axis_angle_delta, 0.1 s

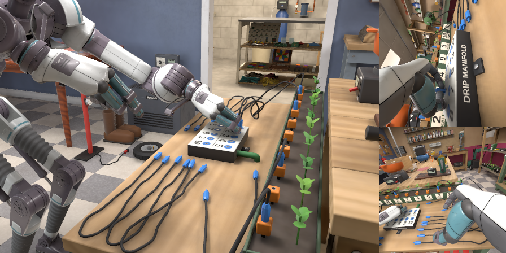R 703 -299 196, 17 62 -76, 97 -25 1, 52, tips 22 9 153, 21 107 155, 9 54 92. L 884 35 44, 75 26 -60, -51 82 -28, 0, tips 18 -44 133, 29 -69 137, 9 -55 79. Base. Camera 1085 -856 409, -35 86 -37, 93 37 0

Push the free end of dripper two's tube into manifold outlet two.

right position: 0.1 0.0 -0.1; gripper: 6.5; thumb: 0.0 -1.0 0.0; index: 0.0 1.0 0.0; middle: 0.0 0.0 -0.1
left position: -0.3 0.1 0.0; rotation: -0.94 -0.15 -0.31 0.1; thumb: -0.1 0.1 0.0; index: -0.1 -0.1 0.0; middle: 0.0 0.0 0.0
base: 0.0 0.0 0.0
